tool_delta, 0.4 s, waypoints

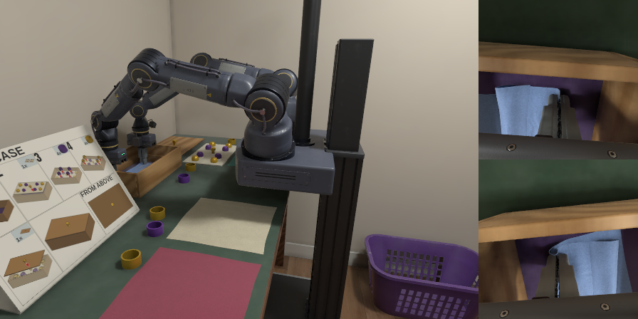R -405 437 1268, 0 100 0, 97 0 -25, 2. L -455 439 1054, 1 100 0, -97 0 25, 2. Base. Camera 464, 1 32 95, 100 -2 0

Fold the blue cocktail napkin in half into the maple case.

R501497500501500500513 L500500500500500500498 B500500500
